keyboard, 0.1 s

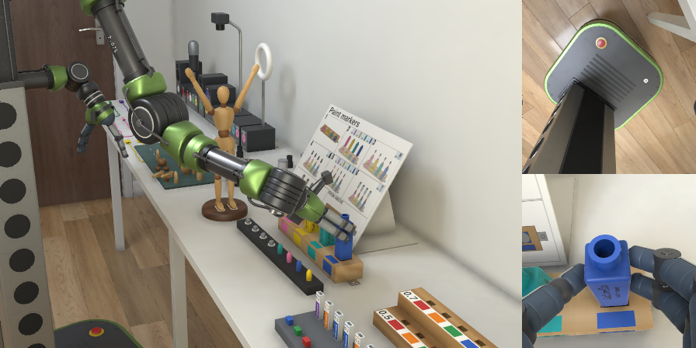R 182 584 1268, 73 62 29, 38 -1 -93, 26, tips 0 -22 145, 12 21 146, -12 21 146. L -480 595 1845, 0 100 0, 95 0 -30, 126, tips 0 75 145, 12 -74 147, -12 -74 147. Base. Camera 697, 0 34 94, 100 -1 0

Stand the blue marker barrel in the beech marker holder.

R> f7 s1 x15
